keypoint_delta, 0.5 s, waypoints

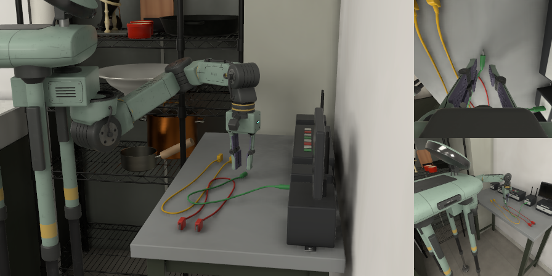R 96 499 1525, 0 100 0, 91 0 -42, 25. Base. Camera 1426, 0 27 96, 100 1 0

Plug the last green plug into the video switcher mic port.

R497525499502499503499499496 B500500500
